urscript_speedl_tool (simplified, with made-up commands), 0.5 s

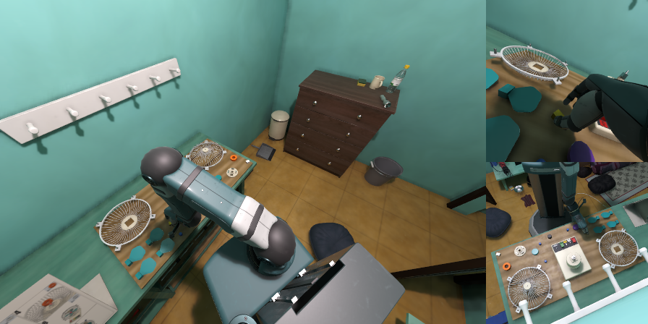R -376 835 305, -36 93 -10, -70 -20 69, 17, tips 15 24 124, 15 70 126, 7 43 74. Base. Camera 1666, 0 77 64, 100 0 0

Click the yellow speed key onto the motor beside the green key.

speedl(in_tool([0.003, 0.010, -0.011, 0.20, -0.88, -1.29]), a=5)
rq_move(209)
set_thumb([0.000, 0.000, 0.000])
set_index([0.000, 0.000, 0.000])
set_middle([0.000, 0.000, 0.000])
set_base([0.000, 0.000, 0.000])
